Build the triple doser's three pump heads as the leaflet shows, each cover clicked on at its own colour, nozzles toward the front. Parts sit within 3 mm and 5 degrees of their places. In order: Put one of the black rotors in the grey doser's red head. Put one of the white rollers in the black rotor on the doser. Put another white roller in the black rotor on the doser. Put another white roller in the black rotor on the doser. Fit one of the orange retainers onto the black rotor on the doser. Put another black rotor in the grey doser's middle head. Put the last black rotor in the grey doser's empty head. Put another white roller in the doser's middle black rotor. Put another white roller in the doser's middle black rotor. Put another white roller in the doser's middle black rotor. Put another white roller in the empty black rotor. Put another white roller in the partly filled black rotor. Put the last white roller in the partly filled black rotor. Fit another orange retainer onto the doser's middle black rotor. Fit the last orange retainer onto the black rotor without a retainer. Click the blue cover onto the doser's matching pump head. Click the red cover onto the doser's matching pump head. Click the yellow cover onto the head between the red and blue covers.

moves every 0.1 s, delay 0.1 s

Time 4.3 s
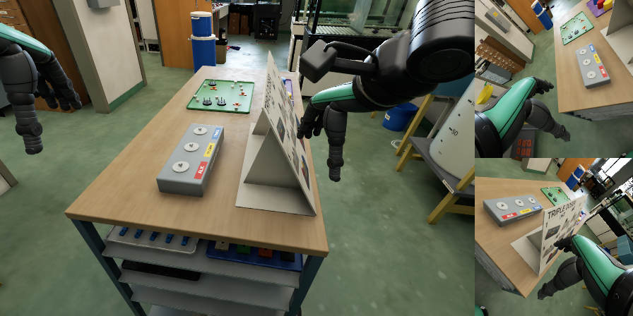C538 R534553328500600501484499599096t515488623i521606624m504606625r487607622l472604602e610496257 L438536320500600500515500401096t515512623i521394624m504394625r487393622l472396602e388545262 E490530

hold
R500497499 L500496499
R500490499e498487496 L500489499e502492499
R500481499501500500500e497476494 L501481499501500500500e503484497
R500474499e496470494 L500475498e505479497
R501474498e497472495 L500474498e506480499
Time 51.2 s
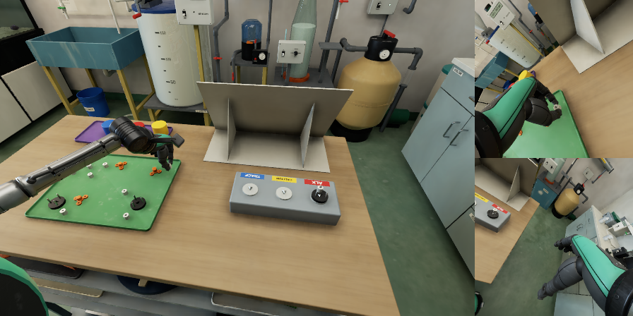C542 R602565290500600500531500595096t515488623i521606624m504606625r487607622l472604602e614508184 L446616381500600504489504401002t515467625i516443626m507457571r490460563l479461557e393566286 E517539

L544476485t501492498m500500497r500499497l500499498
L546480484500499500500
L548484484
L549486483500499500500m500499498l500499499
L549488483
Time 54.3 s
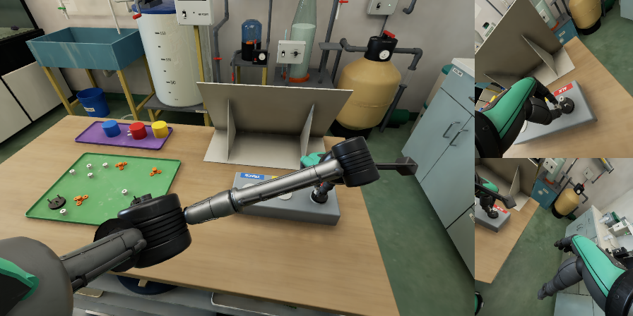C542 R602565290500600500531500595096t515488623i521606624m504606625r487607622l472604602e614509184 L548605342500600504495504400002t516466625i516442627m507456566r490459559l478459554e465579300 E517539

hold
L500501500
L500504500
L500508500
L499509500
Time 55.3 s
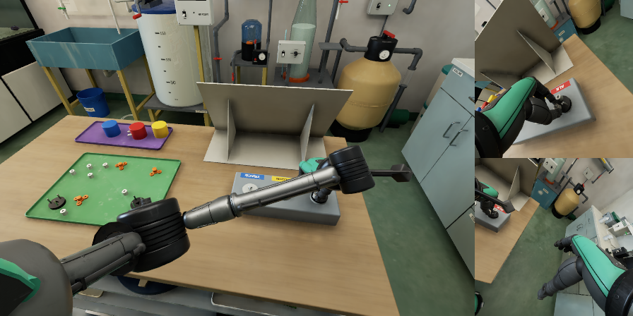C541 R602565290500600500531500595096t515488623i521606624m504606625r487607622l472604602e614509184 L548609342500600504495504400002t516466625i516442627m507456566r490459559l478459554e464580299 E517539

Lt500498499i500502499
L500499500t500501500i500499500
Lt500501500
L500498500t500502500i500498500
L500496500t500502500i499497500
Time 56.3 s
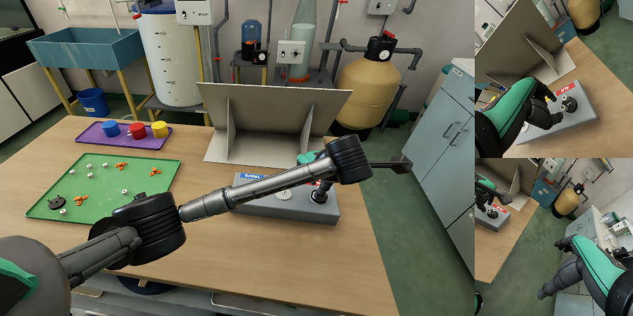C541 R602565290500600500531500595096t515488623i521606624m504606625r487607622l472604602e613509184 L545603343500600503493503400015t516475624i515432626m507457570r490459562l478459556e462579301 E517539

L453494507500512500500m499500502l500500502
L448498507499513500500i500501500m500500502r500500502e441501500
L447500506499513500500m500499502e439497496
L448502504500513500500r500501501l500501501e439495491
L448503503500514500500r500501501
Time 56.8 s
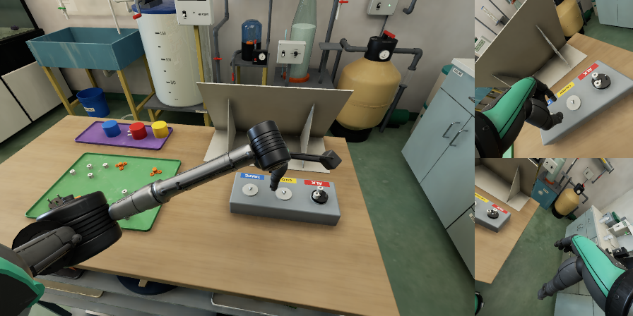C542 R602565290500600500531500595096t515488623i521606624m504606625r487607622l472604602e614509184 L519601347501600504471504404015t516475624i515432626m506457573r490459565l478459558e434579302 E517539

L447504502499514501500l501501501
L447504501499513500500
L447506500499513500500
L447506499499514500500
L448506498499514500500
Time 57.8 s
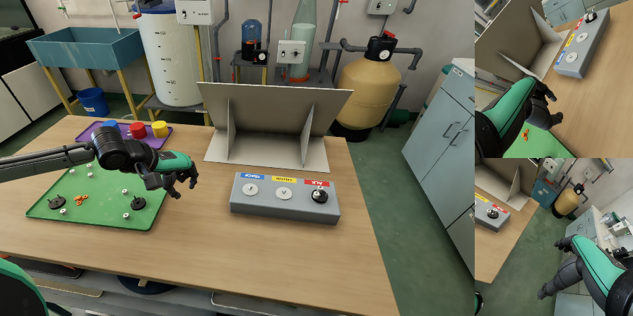C542 R602565290500600500531500595096t515488623i521606624m504606625r487607622l472604602e614509184 L462608346502600502427503432015t516475624i515432626m506456574r490460566l479461559e380544278 E517539

L450510492499513500500
L451511492499512500500
L451513492499513500500
L453515491500513499500
L461517491500511499500
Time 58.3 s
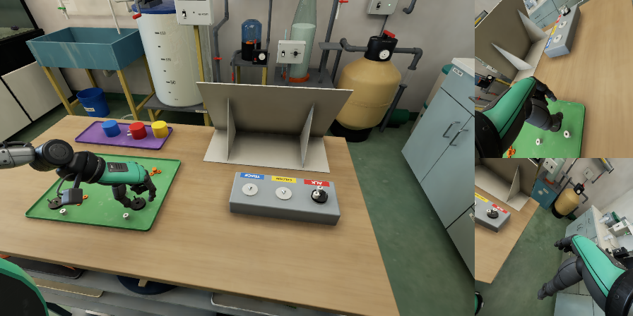C542 R602565290500600500531500595096t515488623i521606624m504606625r487607622l472604602e613508184 L435614342503600502413503451015t516475624i515432626m506456574r490460566l479461559e377522271 E517539

L471518493499508500500
L484516495
L495513498
L500508500
L500503500500501500500
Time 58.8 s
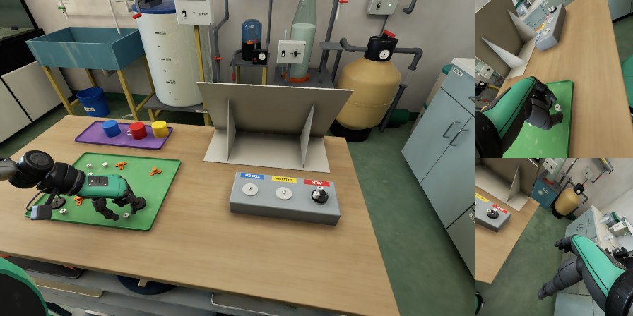C542 R602565290500600500531500595096t515488623i521606624m504606625r487607622l472604602e614508184 L424623339503600501409503459015t516475624i515432626m506456574r490460566l479461559e376525269 E517539

hold
hold
L500501500t500499501i500503500
L500502501t499496500i500506500
L500502501
Lt499494500i500506500
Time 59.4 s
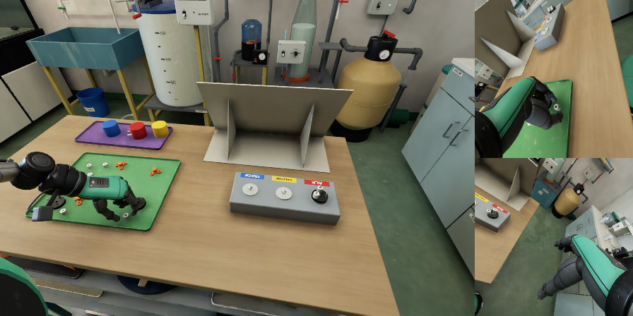C542 R602565290500600500531500595096t515488623i521606624m504606625r487607622l472604602e614508184 L424624340503600501408504460013t515474625i515434626m506456574r490460566l479461559e376526270 E517539

Lt500496500i500506500
Lt500496500i500506500
Lt500495500i501506500
L500499500t500497500i501505500
L500495500t501496499i501506498m500500499
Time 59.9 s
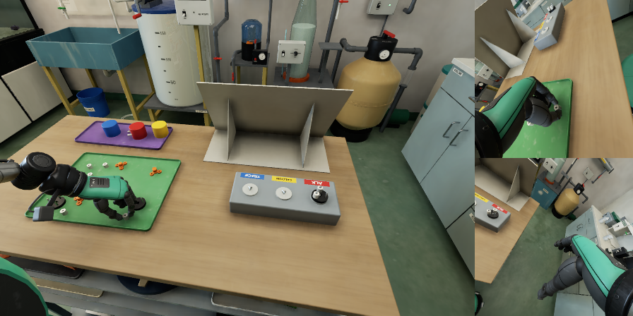C542 R602565290500600500531500595096t515488623i521606624m504606625r487607622l472604602e614508184 L424624340503600501408504460004t515468625i516442626m506456574r490460566l479461559e376526270 E517539

L503489500t501494498i501507497m500500497r500500497l500500497
L512483500501499501500t501492498i501508497
L524481501501498500500t501490498i501508498m500500497r500500497
L537481501500497500500t501491498m500500497r500500497l500500498
L546482502500497500500m500500497l500499498
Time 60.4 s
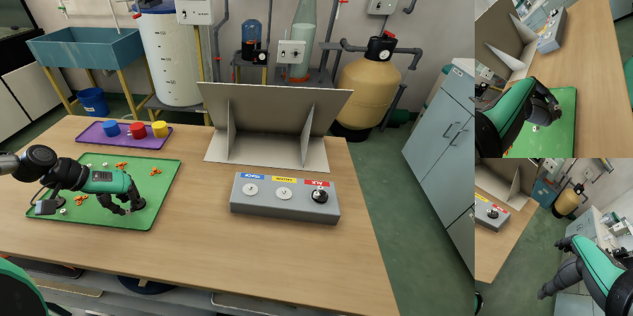C542 R602565290500600500531500595096t515488623i521606624m504606625r487607622l472604602e614509184 L429617340503600502409504459002t515467625i516444626m506456571r490460563l479461557e376523269 E517539

L551484502500496500500
L553485502500496500500m500500497r500499498l500499498
L553487501500496500500
L552488502500495499500
L552488503501495499500
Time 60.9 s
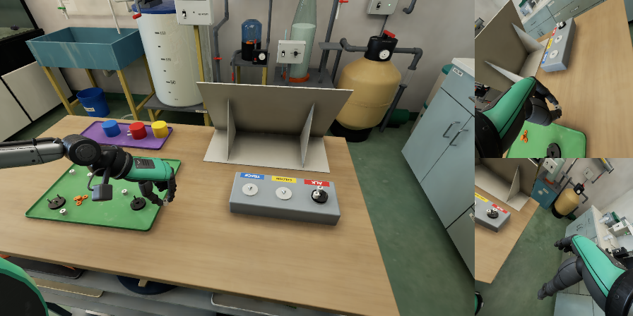C542 R602565290500600500531500595096t515488623i521606624m504606625r487607622l472604602e614508184 L456609340502600501412503453002t515467625i516444626m506456567r490459560l478459554e378532275 E517539

L552489503501495500500e519552521
L553490503501495500500
L554490502501496500500
L554491501500496500500
L553492502500496500500
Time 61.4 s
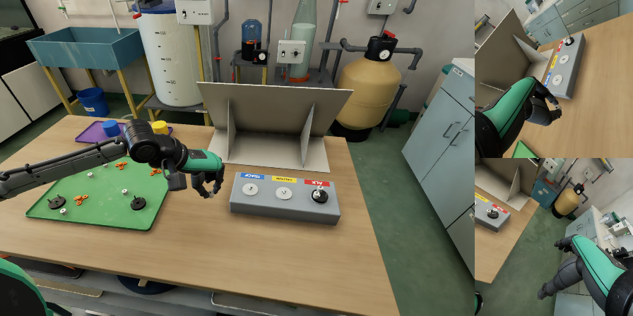C542 R602565290500600500531500595096t515488623i521606624m504606625r487607622l472604602e614508184 L485603341503600502416503446002t515467625i516444626m506456566r490459559l478459553e390559286 E517539

L553493502501496500500
L554493501501496500500
L554494501501496499500
L554495501501496499500
L554496501500496500500
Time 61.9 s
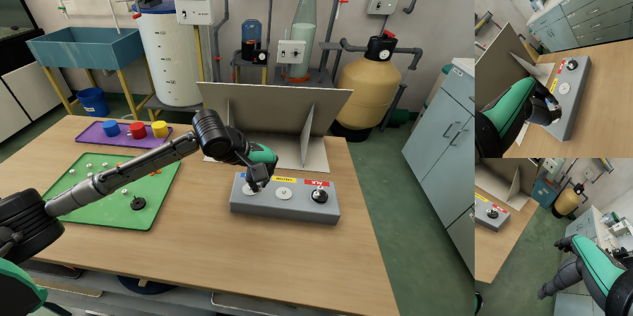C542 R602565290500600500531500595096t515488623i521606624m504606625r487607622l472604602e614508184 L515599341503600502420503440002t515467625i516444626m506456566r490459559l478459553e416574299 E517539

L553497501500497500500
L553499501501497500500
L551502501501496500500e547496507
L544505501501497499500
L534508501501498499500
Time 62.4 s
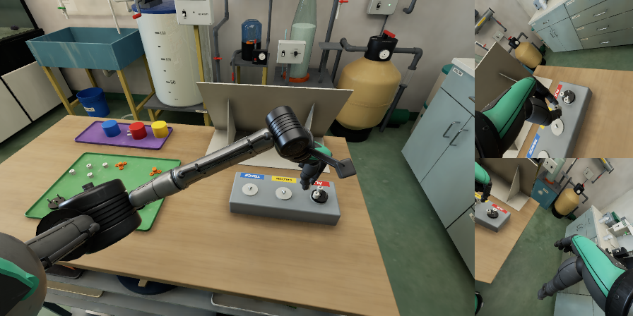C542 R602565290500600500531500595096t515488623i521606624m504606625r487607622l472604602e613509184 L544599341501600502425502434002t515467625i516444626m506456566r490459559l478459553e445576306 E517539

L520511501
L508510501
L501507500500500499500
hold
hold
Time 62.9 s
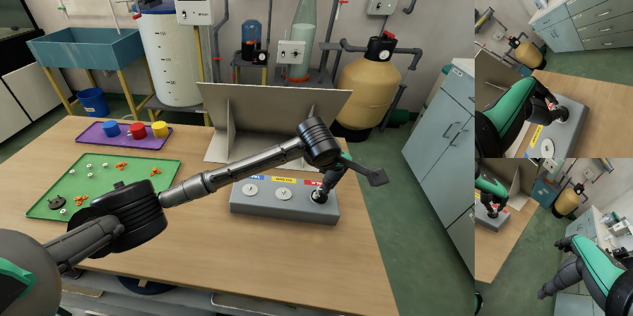C541 R602565290500600500531500595096t515488623i521606624m504606625r487607622l472604602e614509184 L554603342502600502426503433002t515467625i516444626m506456566r490459559l478459553e454576305 E517539

hold
L501500500
hold
L501502499
L500505499
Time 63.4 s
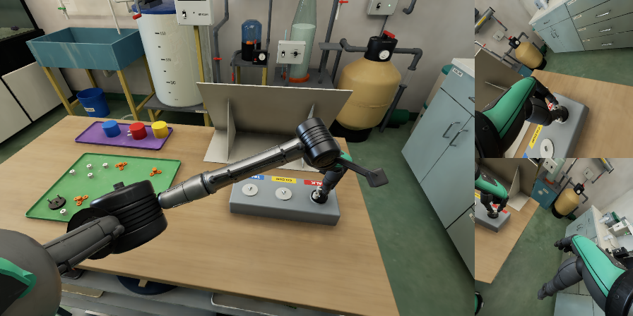C541 R602565290500600500531500595096t515488623i521606624m504606625r487607622l472604602e614509184 L554603342502600502426503433002t515467625i516444626m506456566r490459559l478459553e454576305 E517539

L500505500
hold
hold
hold
L500504499
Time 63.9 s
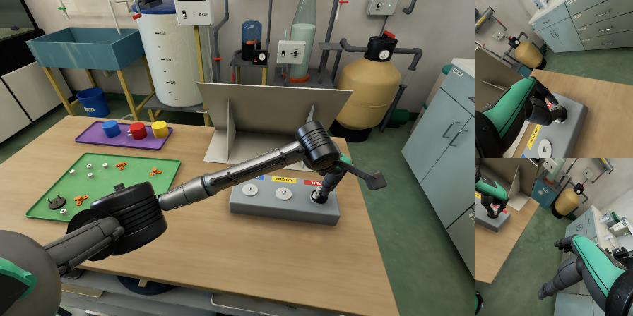C541 R602565290500600500531500595096t515488623i521606624m504606625r487607622l472604602e614509184 L555605342502600502426503433002t515467625i516444626m506456566r490459559l478459553e454577305 E517539

L500508499
L500510500
L500508500
L500504500
hold
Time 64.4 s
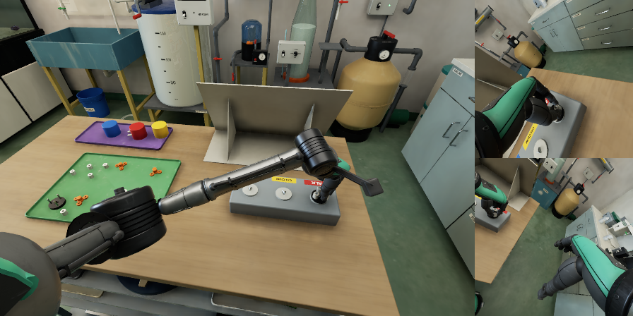C541 R602565290500600500531500595096t515488623i521606624m504606625r487607622l472604602e614509184 L555609341503600502426503433002t515467625i516444626m506456566r490459559l478459553e454578304 E517539

hold
Lt501496499i501504499
L500499500t500501500i500501500
Li500499500
Lt500502500i500498500
L500499500t500502500i500498500
L500496500t500503500i499497500
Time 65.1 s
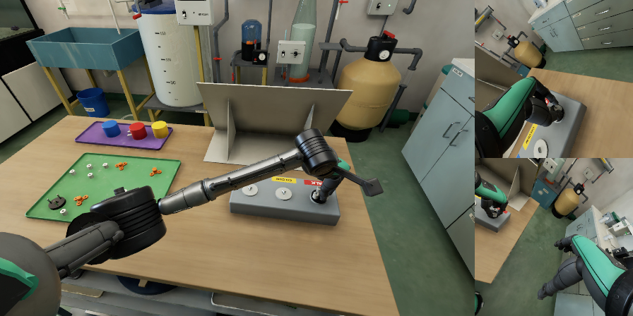C541 R602565290500600500531500595096t515488623i521606624m504606625r487607622l472604602e614509184 L555609341502600502426503433005t515469625i516442627m506456566r490459559l478459553e454578304 E517539

L500492500t500507499i499490499m500500502r500500502l500500502
L500487500i499490499m500500505r500500503l500500503
L500482500t500503499m500500505r500500504
L500478500i500497500m500500505r499499503
L500480500t500499500r500500502l500500502
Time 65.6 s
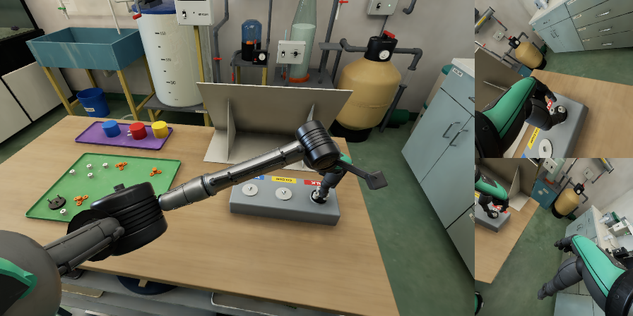C541 R602565290500600500531500595096t515488623i521606624m504606625r487607622l472604602e614509184 L555603341503600502426503433016t515476624i515432626m506456570r490459562l478459556e454576305 E517539

L500485500r500500502
Lm500500501
L500498500m500500501r500500502
Lr500501501l500501501
hold
Ll501501502
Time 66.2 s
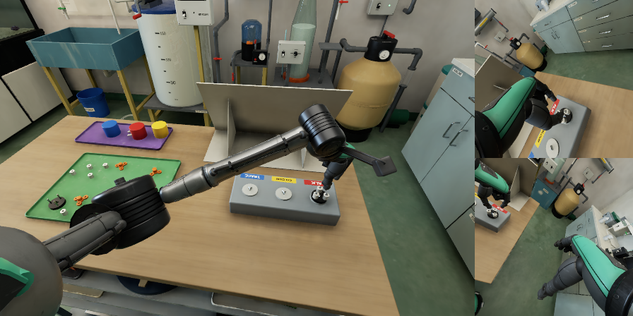C541 R602565290500600500531500595096t515488623i521606624m504606625r487607622l472604602e614509184 L555597341502600502426503433016t515475624i515432626m506456574r490460566l478460559e455574306 E517539

Lt500503501i499495501l501501501
Lt500515503i499483502
Lt500528501i499473500
Lt501532498i501472498
Lt501524496i501479496
hold
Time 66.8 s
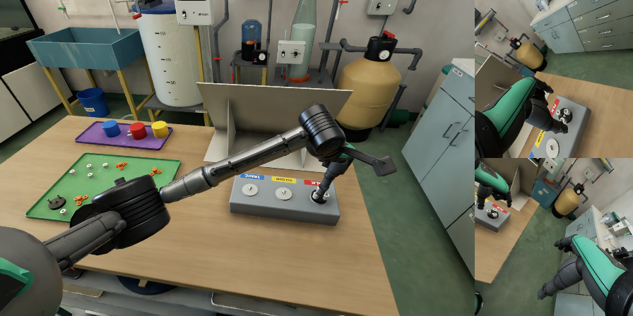C541 R602565290500600500531500595096t515488623i521606624m504606625r487607622l472604602e614509184 L555597341502600502426503433060t515504625i515402626m506456574r490460566l479461560e455574306 E517539

hold
hold
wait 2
L496495501t500489502i500506501
L491492503t500484502i500511501
L481492506500501500500t500484498i500511500
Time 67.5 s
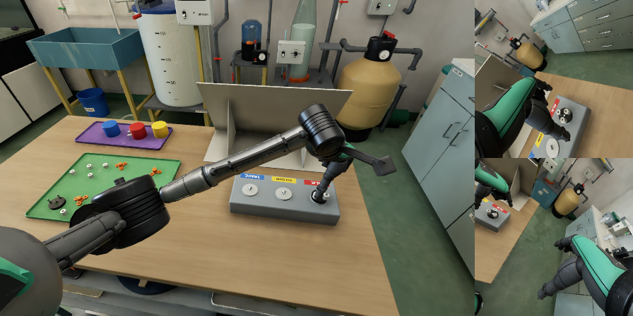C541 R602565290500600500531500595096t515488623i521606624m504606625r487607622l472604602e614509184 L554596342502600502426503433068t515511623i515399625m506456574r490460566l479461560e455574306 E517539

L470494509500502500500t500488493
L459498513499503500500t500489486i500507491e464498502
L452501516499503501500t500490485i500511483
L450503517499503501500t501489489i501511484
L449506516499504501500t501488494i501509490
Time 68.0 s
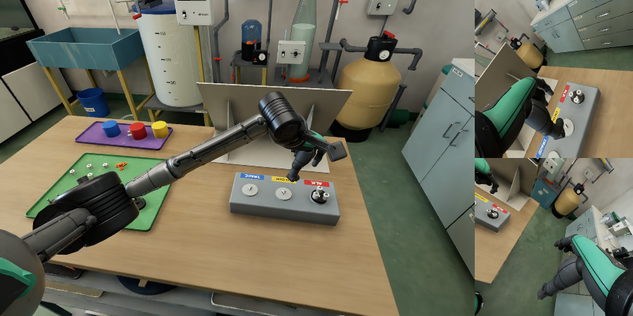C541 R602565290500600500531500595096t515488623i521606624m504606625r487607622l472604602e614509184 L536594348502600502423503436035t516487612i515417618m506456574r490460566l479461560e439574307 E517539

L449507516500504500500i501510497
L449507516500503500500t500496499i501510499
L449509516499503501500i501506500
L450509516499504501500t500501500i500504500
L450510517499504501500
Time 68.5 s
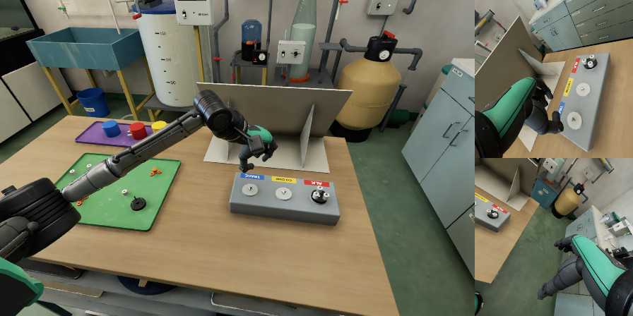C541 R602565290500600500531500595096t515488623i521606624m504606625r487607622l472604602e614509184 L509598357502600502419502441017t516476606i517432608m506456574r490460566l479461560e417572302 E517539

L450511516499503501500t501497500i500501500
L450511516499503500500t500498500
L450511516500504500500t500498499i500503498m500500499r500500499l500500499
L450512516500504501500t500499500i500500499m500500501r499500500l501500500
L450513516499503501500t500498500l500500501
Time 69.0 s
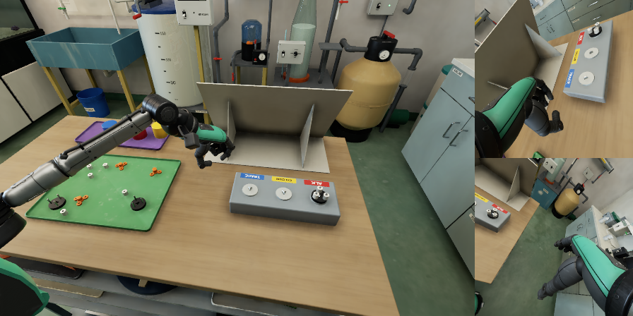C541 R602565290500600500531500595096t515488623i521606624m504606625r487607622l472604602e614509184 L482604366502600501415502447014t517474606i517434608m506456574r490460566l479461559e402567295 E517539

L450514516499503501500i500499501m500500501r500500501l500500501
L451515515500504501500
L451516515500504500500
L451516515499503500500
L453518515499503501500
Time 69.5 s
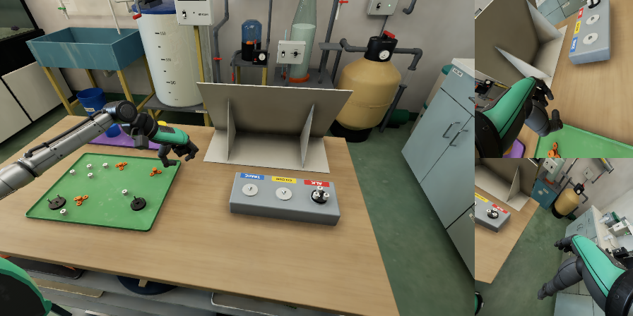C541 R602565290500600500531500595096t515488623i521606624m504606625r487607622l472604602e614509184 L454612376501600501412501452012t517472606i518434608m506456575r490460566l479461560e396564291 E517539

L455520514500504501500
L463521511500503501500
L473521508500502501500
L486518505
L496513501
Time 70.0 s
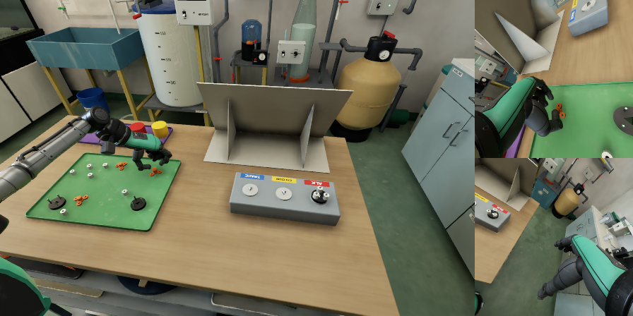C542 R602565290500600500531500595096t515488623i521606624m504606625r487607622l472604602e614509184 L433623383501600500410500457012t517472606i518434608m506456575r490460566l479461560e399566293 E517539

L499507500
L500502500
hold
hold
L501501501500499500500t501498500i500503500
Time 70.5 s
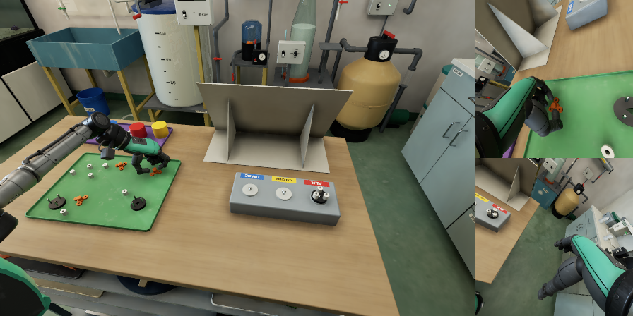C541 R602565290500600500531500595096t515488623i521606624m504606625r487607622l472604602e614509184 L432626383500600500410500457012t517472606i518434608m506456575r490460566l479461560e401567294 E517539

L501503501t501495500i501505500
L501502501i500505500
Li500505500
Li501505500
Lt500499500i501505500
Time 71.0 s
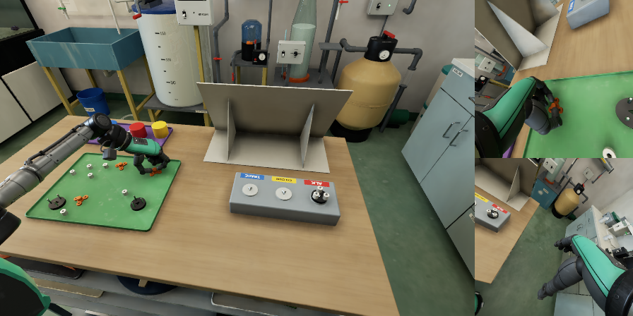C541 R602565290500600500531500595096t515488623i521606624m504606625r487607622l472604602e614509184 L432627384500600500410500457004t518468606i518440608m506456575r490460566l479461560e401567294 E517539

Lt500498500i501505500
Lt499497500i500505500
Lt500500499i500501499
Lt500498498i500503497m500500499r500500499l500500499
Lt501495497i501505496m500500497r500500497l501500497
Lt501494497i501506496
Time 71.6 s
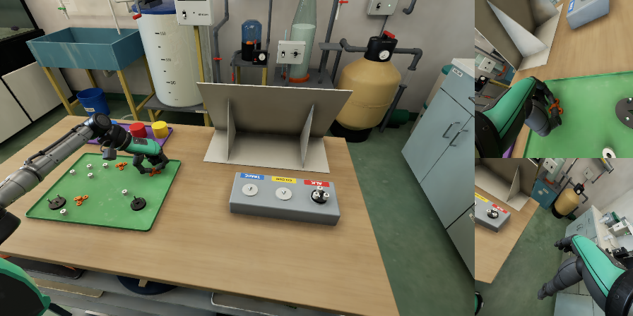C541 R602565290500600500531500595096t515488623i521606624m504606625r487607622l472604602e614509184 L432627384500600500410500457002t518467606i519444608m506456574r490460566l479461560e401567294 E517539

L500495500m500500497r500500497
L502489499t500496498i501506497m500500497r500500497l501500497
L511483497500501500500t500498498i501504498m500500497r500500497e492493498
L522481493500503500500t499499499i500503499m500500497r500500497
L533480490500505500500m500500497r500499498l500499499
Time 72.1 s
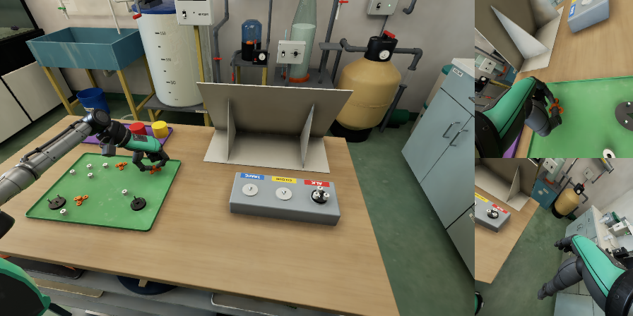C542 R602565290500600500531500595096t515488623i521606624m504606625r487607622l472604602e614509184 L434623383500600500410500457002t518466606i518443608m507456570r490460561l479461555e400565293 E517539

L542482487500506500500
L547483486500507499500i501503498
L548485485500507499500r499498499
L548486485500507500500
L549487484499507500500
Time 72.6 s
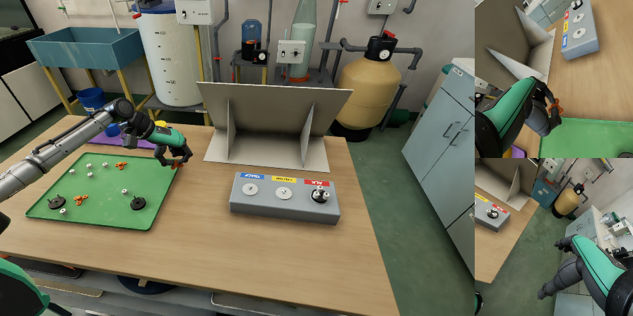C542 R602565290500600500531500595096t515488623i521606624m504606625r487607622l472604602e613508184 L456613376500600500405500468002t518466606i519443608m507456567r490459559l479460554e400565294 E517539

L549488485500507499500
L550489485500507499500
L550489484500507499500e518502512
L549490484500507500500
L549491485500507500500
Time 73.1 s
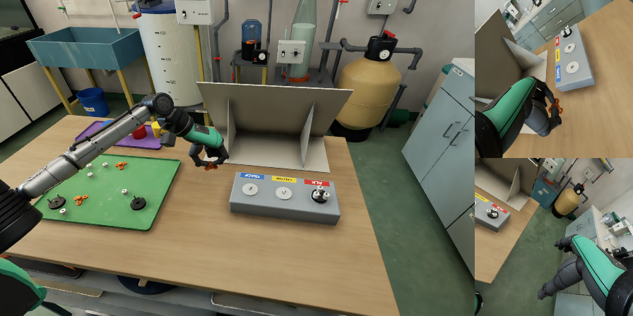C542 R602565290500600500531500595096t515488623i521606624m504606625r487607622l472604602e614508184 L483607366500600500402500481002t518466606i519443608m507456567r490458559l479460554e408568299 E517539

L550492484500508499500
L550492484500507499500
L550493485500507500500
L549494484500507500500
L549494484500507499500
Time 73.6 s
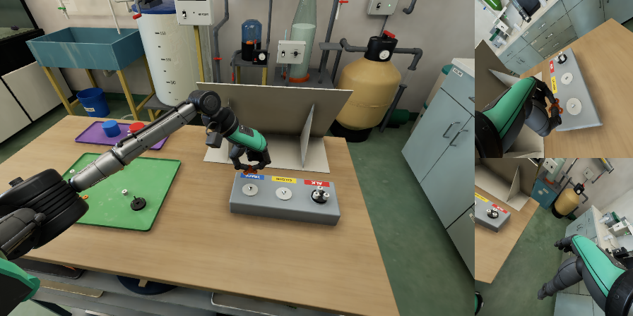C542 R602565290500600500531500595096t515488623i521606624m504606625r487607622l472604602e614509184 L510603357500600500400500495002t518466606i519443608m507456567r490458559l479460554e424570306 E517539

L550495484500507499500
L550497484500507500500
L549498484500507500500t500498499i500504498l500499499
L547500485501507499500t500497498m500499499r500500499
L540504487501506499500i501505497m500499498r500499498l500499498
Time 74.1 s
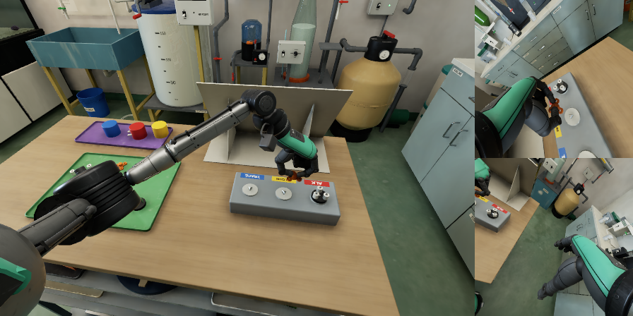C542 R602565290500600500531500595096t515488623i521606624m504606625r487607622l472604602e614509184 L537601348500600499400500508002t518466606i519443608m507456567r490458559l479460554e444570310 E517539

L531507490500504500500t500496498i501506497m500499498
L519509494t500495497m500500498r500499498l500499498
L508509497i501507496m500500498
L501506499t500496498i501506497
L499502500501500499500t500498499i501504498
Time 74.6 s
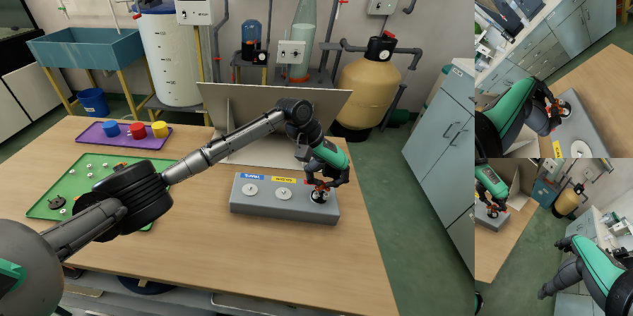C541 R602565290500600500531500595096t515488623i521606624m504606625r487607622l472604602e613509184 L551605344500600500401500515002t518466606i518443608m507455564r490457556l478458551e456569309 E517539

Lt500499499i501503498m500500501r500500501l501501501
L500500500500500500500m500500502r500501502l501501502
Lm500501503
Lr500501502
L500499500
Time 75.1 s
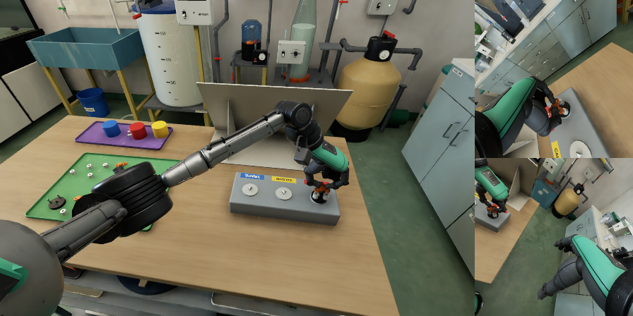C541 R602565290500600500531500595096t515488623i521606624m504606625r487607622l472604602e614509184 L552606344500600500401500515002t518466607i519443608m507456565r490458558l479459553e456570309 E517539

L500500499500501500500
hold
L501503499
L501505499
L500506500
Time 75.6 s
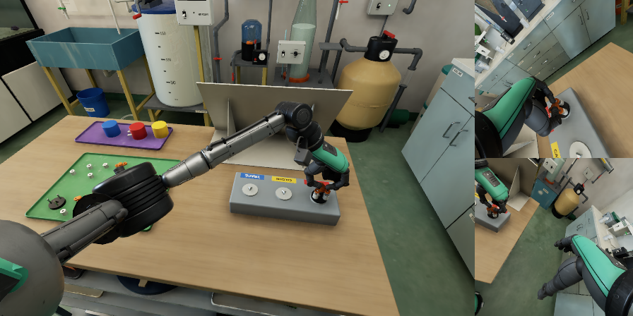C541 R602565290500600500531500595096t515488623i521606624m504606625r487607622l472604602e614509184 L552606343500600500401500515002t518466607i519443608m507456566r490458559l479459553e457570309 E517539

L500505500
hold
hold
hold
Li500502499
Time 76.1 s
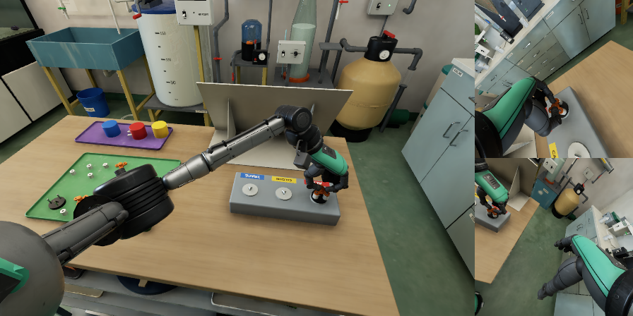C542 R602565290500600500531500595096t515488623i521606624m504606625r487607622l472604602e614509184 L552608343500600500401500515002t518466606i519443608m507456566r490458559l479459553e457571308 E517539

L499499500t501500500i500501500
Lt500501500i500499500
L500499500t500502500i500498500
L500498500t500503500i500497500
L500496500t499507501i499491500m500500503r500500502l500501502
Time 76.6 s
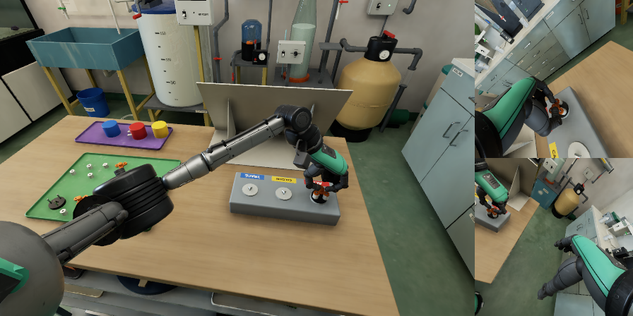C542 R602565290500600500531500595096t515488623i521606624m504606625r487607622l472604602e614509184 L552608343500600500401500515004t518468606i519442608m507456566r490458559l479459553e457571308 E517539

L499493500t498511500i498487499m500500506r500501505l500501504
L495489500t497514501i498483499m500500506l500501504
L484487501500499500500t498512501i498487500m500500505r500501504l500501504e483497504
L471488502500498500500t499507501
L457492502500498500500r500500502
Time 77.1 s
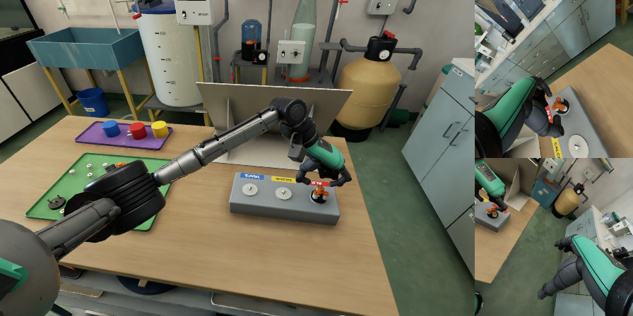C542 R602565290500600500531500595096t515488623i521606624m504606625r487607622l472604602e613509184 L547603344500600500401500514029t515484608i516423608m507457573r490460564l478461558e453570309 E517539

L449495502500497500500l501500501
L445498502499496500500
L445500503499497501500
L445502503499497501500
L445503503499497500500
